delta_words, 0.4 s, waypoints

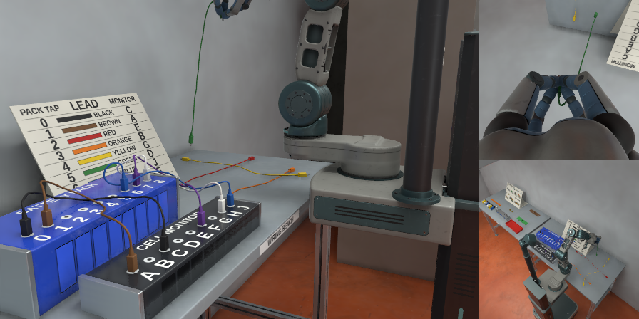R -41 -142 1344, -45 70 56, -87 -21 -44, 5, tips 0 -8 156, 9 0 157, 0 17 155, -17 0 155. Base. Camera 360, 0 23 97, 100 1 0

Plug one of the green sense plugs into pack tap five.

R left 27 down 56 near 133 tipnear 4 ccw 2 tipleft 3 close 5t500519487i470500477m500471481r527500482 B500500500
